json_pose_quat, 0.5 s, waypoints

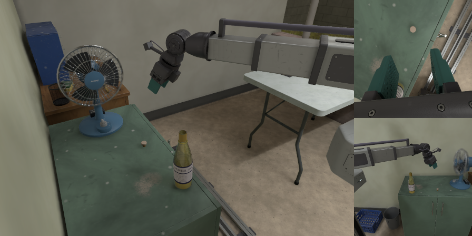R 653 388 299, 42 26 -87, 54 -84 0, 47. Camera -61 698 650, 74 -40 -53, -49 -87 -2
{"arm": {"position": [0.653, 0.388, 0.299], "rotation": [0.070, -0.927, -0.274, -0.245], "gripper": 0.047}}

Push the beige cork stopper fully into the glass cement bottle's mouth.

{"arm": {"position": [0.652, 0.388, 0.173], "rotation": [0.072, -0.925, -0.274, -0.253]}}
